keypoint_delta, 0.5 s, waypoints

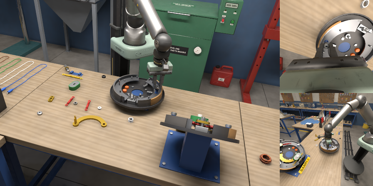R 128 602 964, 0 100 0, -97 0 -25, 20. Base. Camera 1507, 4 56 83, 100 -7 0

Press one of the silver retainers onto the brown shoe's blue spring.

R500516501481501494520501504 B500500500
